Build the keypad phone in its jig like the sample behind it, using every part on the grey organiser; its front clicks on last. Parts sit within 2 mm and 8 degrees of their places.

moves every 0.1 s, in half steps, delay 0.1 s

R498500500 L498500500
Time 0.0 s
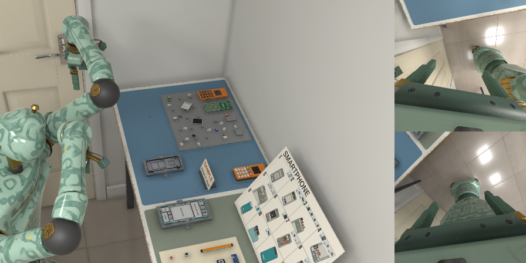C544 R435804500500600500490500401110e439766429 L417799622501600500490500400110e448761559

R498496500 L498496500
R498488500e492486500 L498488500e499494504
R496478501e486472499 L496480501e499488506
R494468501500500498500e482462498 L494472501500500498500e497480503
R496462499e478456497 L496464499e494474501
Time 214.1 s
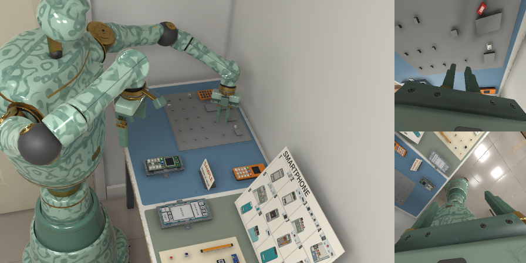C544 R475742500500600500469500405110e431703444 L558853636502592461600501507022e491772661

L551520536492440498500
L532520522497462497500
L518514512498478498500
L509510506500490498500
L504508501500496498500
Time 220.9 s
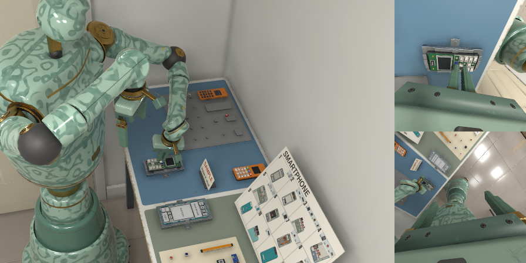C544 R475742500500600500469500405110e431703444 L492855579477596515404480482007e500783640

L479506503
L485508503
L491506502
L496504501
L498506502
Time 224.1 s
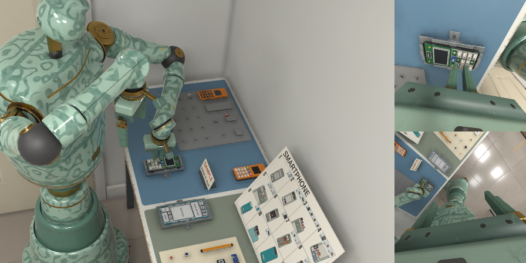C544 R475742500500600500469500405110e431703444 L489854583491598518403495475012e499782643

L526492584508478502510
L531498606508474502500
L536498621510470502500
L537498625511468505500
L537498625511470505500
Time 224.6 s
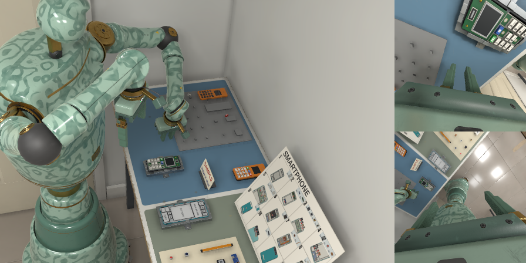C544 R475742500500600500469500405110e431703444 L498853612483596523413496450022e489772664

L537498625509470504500
L537498625509468504500
L537498625509468504500
L537498624509468506500
L537498624508468508500
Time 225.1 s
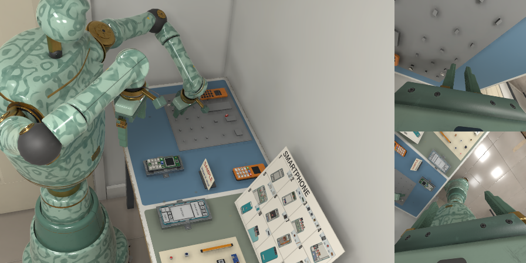C544 R475742500500600500469500405110e431703444 L509853647470593523433497426022e479764675

L537498624509470506500
L536498621509470506500
L535500615508470508500
L529512597507476506500
L522520573505482503500
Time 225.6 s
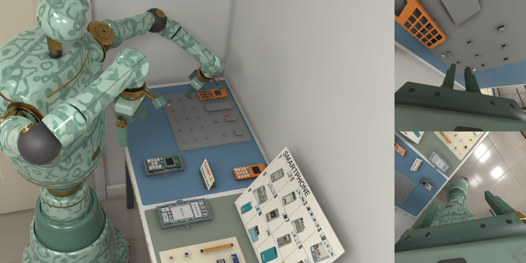C544 R475742500500600500469500405110e431703444 L519854681457589518458498409022e481766673

L516520547505488503500
L509514525
L504510511502498500500
L503506505
hold
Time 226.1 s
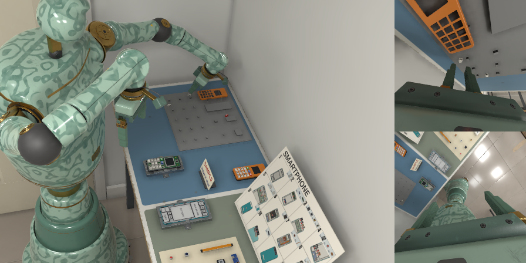C544 R475742500500600500469500405110e431703444 L521858687455588517463499407022e485771668

hold
hold
hold
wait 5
L493508503500500500489
L489518504
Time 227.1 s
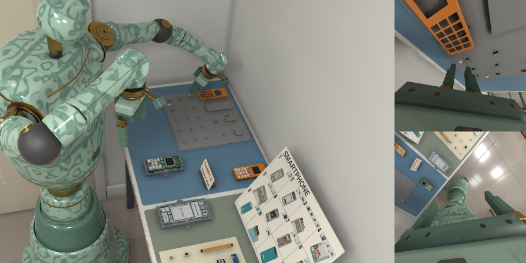C544 R475742500500600500469500405110e431703444 L521858687455588517463499407011e485772668

L489520504
L489518504
L491516502
L493512503
L496508501
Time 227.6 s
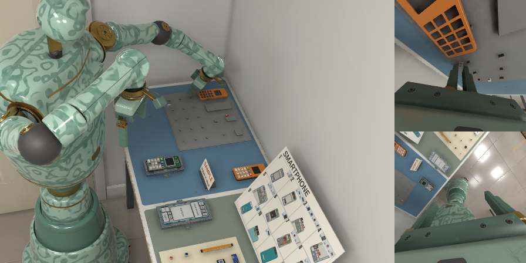C544 R475742500500600500469500405110e431703444 L518863688455588517463499407011e485774667

hold
L498500500
L498500500500500500496
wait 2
L500498500
hold
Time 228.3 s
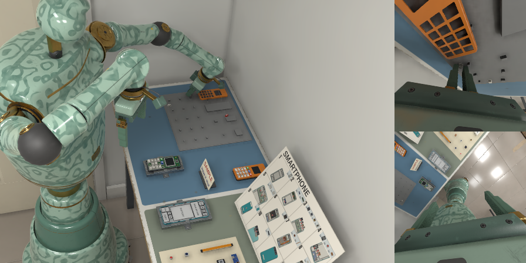C544 R475742500500600500469500405110e431703444 L518864688455588517463499407011e484774667

hold
hold
hold
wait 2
L500492500
L498486498500502500500
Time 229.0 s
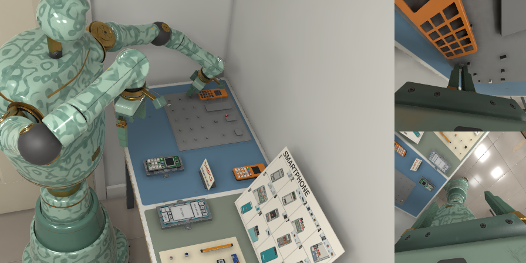C544 R475742500500600500469500405110e431703444 L518863688455588517462499407007e484774668

L497478487498504498500
L493470470497508497500e483462529
L488464444493514494500e475454535
L483464420492522492500e467458536
L479472397488528491500e476468525
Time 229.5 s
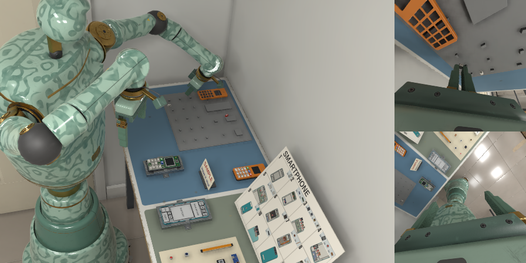C544 R475742500500600500469500405110e431703445 L515854673463591519449497414007e478764676

L476484382486530491500
L475494375485532493500
L476500371483534492500
L474502371483534494500
L474500373483532494500
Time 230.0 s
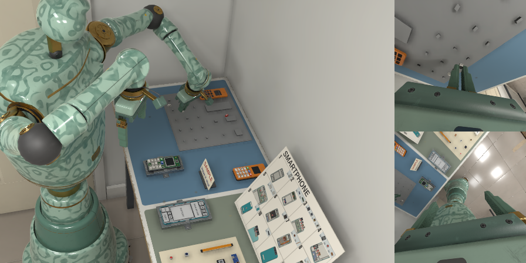C544 R475742500500600500469500405110e431703445 L508853638476596516424491435007e478763676

L474500373481532494500
L473500375481532496500
L472502372482534498500
L472502372482534498500
L473500377482532500500e544530440
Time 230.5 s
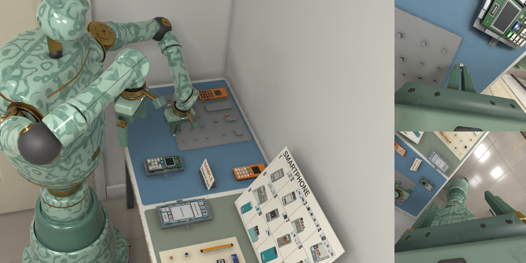C544 R475742500500600500469500405110e431703445 L501853607482598507409486461007e487772666

L473498379484530500500e543530436
L476498398485526501500
L481500422487520501500
L488502452491512502500
L494506474496508501500
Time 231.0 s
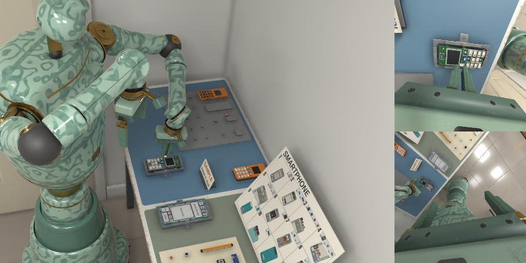C544 R475742500500600500469500405110e431703445 L496854582482598499403482485007e496779651

L497506487
L497504493498502500500
hold
hold
hold
L500500500
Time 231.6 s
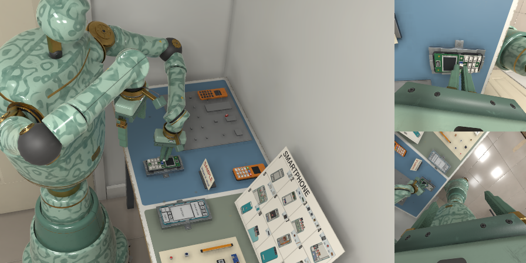C544 R475742500500600500469500405110e431703445 L495855580482598498403482486007e496780650

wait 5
L496500501
L489500502
L483504504
L479506503
L483506502
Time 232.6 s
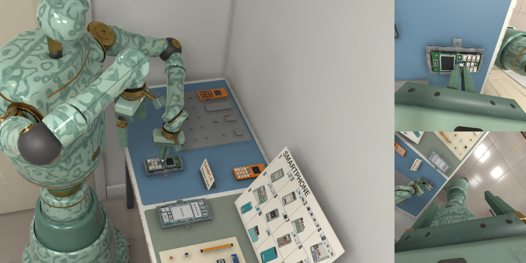C544 R475742500500600500469500405110e431703444 L493855581482598498403482486007e495781651

L489506502
hold
L498500502
L498504502
L500510500
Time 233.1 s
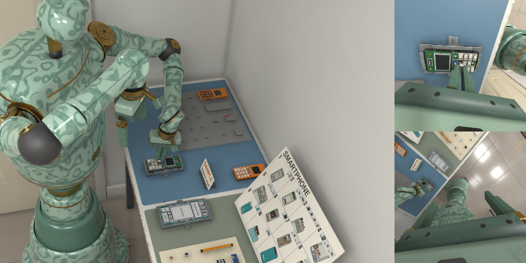C544 R475742500500600500469500405110e431703445 L491857581482598498403482486007e495781651

L500508500
L500506500
hold
hold
L500500500
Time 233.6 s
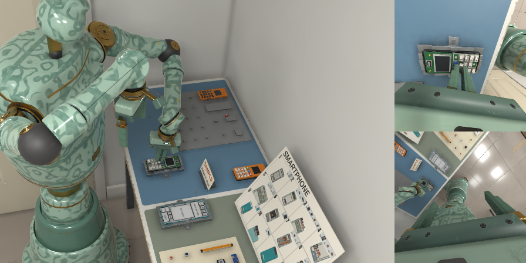C544 R475742500500600500469500405110e431703445 L491859581482598498403482486007e494782651

hold
L500500500501498496500
L500500500502496492500
L500500500503492486500
L500500502504490482500
L498500502503492486500
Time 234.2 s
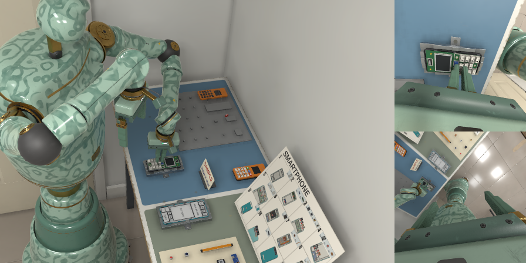C544 R475742500500600500469500405110e431703445 L491859581493600500402493480007e494783651

L498500502502496490500
hold
L500500502
hold
L500500502500500500505
hold
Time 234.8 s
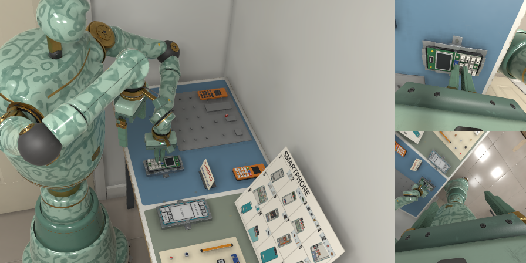C544 R475742500500600500469500405110e431703444 L491859581496600500402496479013e494783651

hold
hold
hold
hold
L500492500
L500484502500498500500
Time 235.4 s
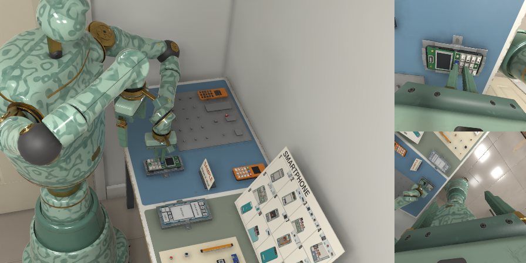C544 R475742500500600500469500405110e431703445 L491859582496600500402496479012e494783651

L501476515502492500500
L503472530504484501500
L504480554506470501500
L508492580506458501510
L510498601507448504500
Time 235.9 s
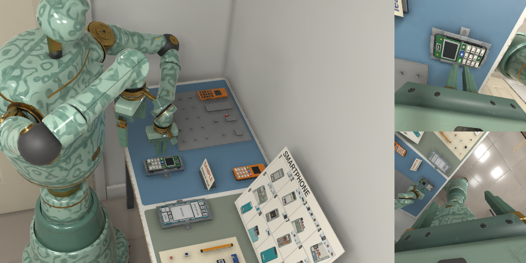C544 R475742500500600500469500405110e431703444 L492853593495600503410496457014e490777661

L511500613509440506500
L510500619511436507500
L511500620511436507500
L512500618508438508500
L510500617506438510500
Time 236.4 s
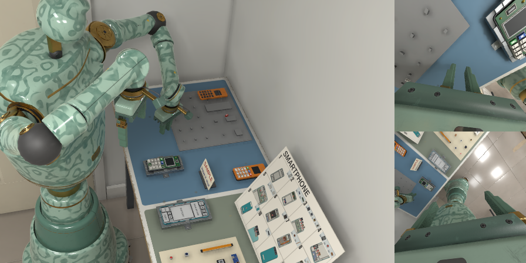C544 R475742500500600500469500405110e431703444 L495853626485599505450497413022e475763678

L510498615506436510500
L510498615506436510500
L509498613504438509500
L510500609502440511500
L508510590500450508500
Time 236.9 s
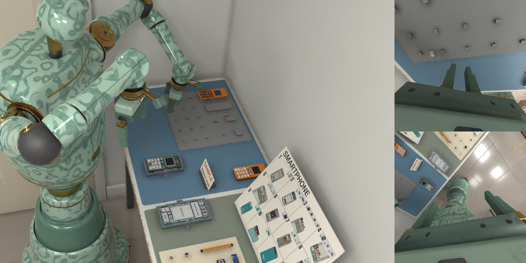C544 R475742500500600500469500405110e431703444 L498853657474596496509498400022e464753685

L507518569501462506500
L504516544501476504500
L500512525502488502500
L499508512500494500500
L501506504
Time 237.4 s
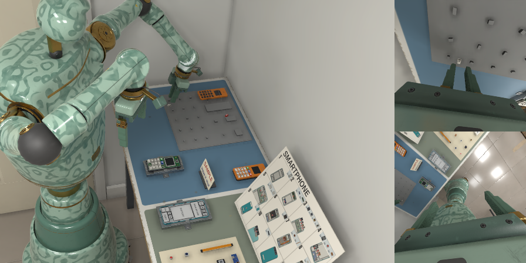C544 R475742500500600500469500405110e431703444 L500857669472595490531499405022e464754685

hold
L500500500502500500500
hold
L498500500500500500500
hold
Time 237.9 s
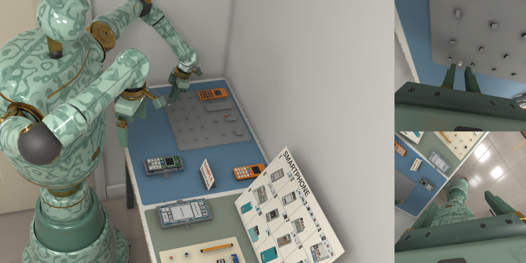C544 R475742500500600500469500405110e431703445 L500858669472595490531499405022e465755685

hold
L500498500
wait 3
L496508499500500500490
L494518499
L494522499
L494522499
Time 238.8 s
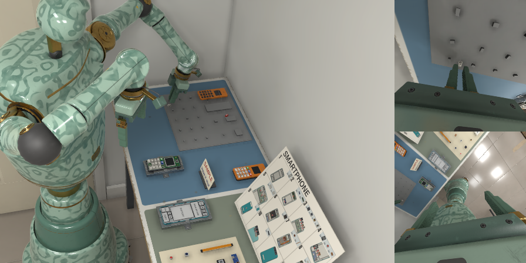C544 R475742500500600500469500405110e431703444 L499860669472595490531499405012e466756684

L494516499
L495512497
L497508497
L498504500
hold
